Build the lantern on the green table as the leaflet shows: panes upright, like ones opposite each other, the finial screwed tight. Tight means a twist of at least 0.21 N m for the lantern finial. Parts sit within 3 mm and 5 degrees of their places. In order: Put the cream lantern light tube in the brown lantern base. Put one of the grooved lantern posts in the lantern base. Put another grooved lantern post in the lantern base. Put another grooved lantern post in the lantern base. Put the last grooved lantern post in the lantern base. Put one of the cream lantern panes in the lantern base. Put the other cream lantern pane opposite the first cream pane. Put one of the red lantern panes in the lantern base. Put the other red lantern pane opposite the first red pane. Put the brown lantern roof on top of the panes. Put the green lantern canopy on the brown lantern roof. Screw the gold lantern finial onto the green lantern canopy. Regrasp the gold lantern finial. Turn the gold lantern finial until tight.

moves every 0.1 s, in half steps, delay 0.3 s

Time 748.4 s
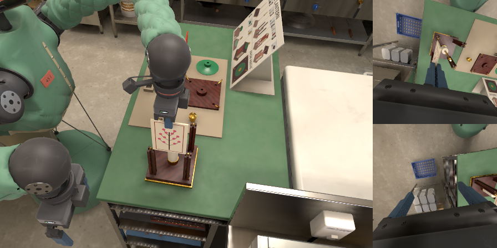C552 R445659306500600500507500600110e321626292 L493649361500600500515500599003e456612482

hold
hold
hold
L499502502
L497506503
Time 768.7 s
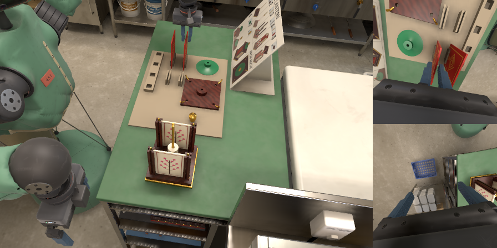C552 R445659306500600500507500600110e321627292 L506691506500600500401500514016e435612609

hold
hold
hold
hold
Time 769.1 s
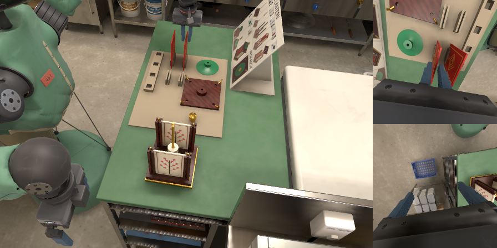C552 R445659306500600500507500600110e321627292 L506691506500600500401500513006e435612609

L498486501
L498468501
L498444501
L497430497e493480485
L497430478e501472470
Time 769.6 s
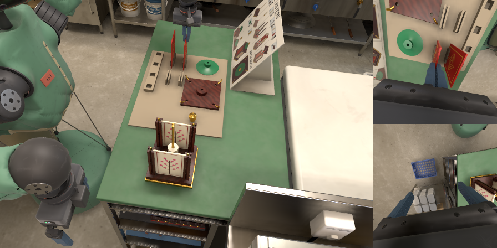C552 R445659306500600500507500600110e321627292 L506690506500600500401500513003e435612609

L499442454e515472454
L502456430500502500500e528470435
L502464411e536470420
L501466399e540470411
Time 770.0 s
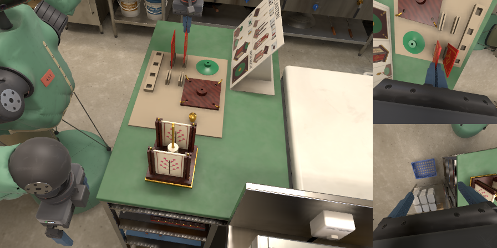C552 R445659306500600500507500600110e321627292 L506678504500600500401500513003e433608607

L498466396e537472407
L500464396e537474403
L500462396e535478402
L500464398e532482400
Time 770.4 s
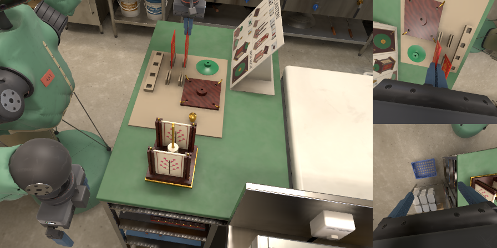C552 R445659306500600500507500600110e321627292 L507670486500600500401500514003e438601592

L500466398e530486399
L500466398e527488398
L500464398e527490396
L500464398e524494394
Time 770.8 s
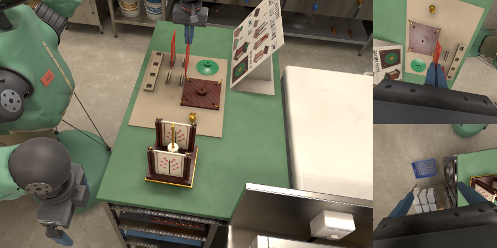C552 R445659306500600500507500600110e321627292 L507663463500600500401500514003e444595573

L500464396e523498391
L499464394500502500500e520504387
L500464396e516506387
L500466396e513508385
